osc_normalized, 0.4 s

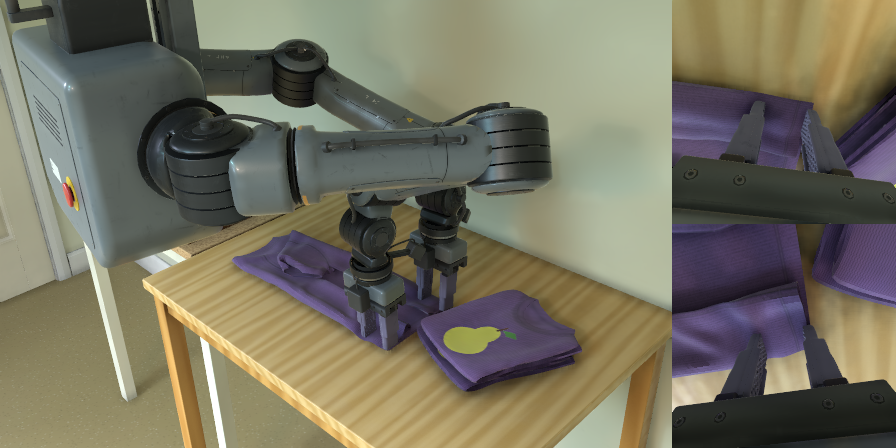R 322 -153 16, 8 1 -100, 19 -98 0, 40. L 465 -124 17, -5 -1 -100, 18 -98 0, 40. Base. Camera -242 -996 777, 44 76 -47, 85 -53 -5

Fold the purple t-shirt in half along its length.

[-0.005, 0.018, -0.005, 0.000, 0.000, 0.000, 0.37, -0.001, 0.019, -0.006, 0.003, 0.004, 0.000, 0.36, 0.000, 0.000, 0.000]
